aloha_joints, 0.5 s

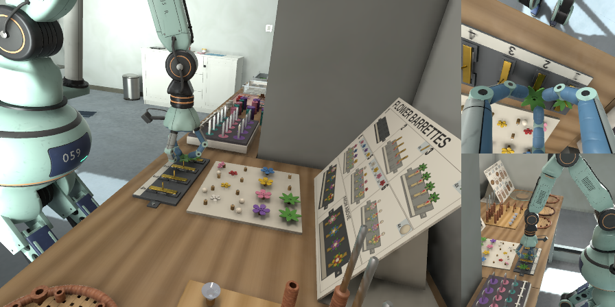R joints -10 27 128 -6 16 -66, 345 69 43, 1 0 -100, 13 99 0, 28, tips 0 -25 133, 13 8 132, -21 13 133. Torso joints 250. Base. Camera 626 -591 383, -19 89 -41, 97 25 8
[-0.181, 0.466, 2.238, -0.111, 0.278, -1.152, 0.20, 0.000, -0.025, 0.133, 0.013, 0.008, 0.132, -0.021, 0.013, 0.133, 0.250, 0.000, 0.000, 0.000]

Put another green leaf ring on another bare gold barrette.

[-0.183, 0.489, 2.232, -0.120, 0.260, -1.141, 0.09, 0.000, -0.020, 0.130, 0.011, 0.008, 0.132, -0.016, 0.007, 0.130, 0.250, 0.000, 0.000, 0.000]
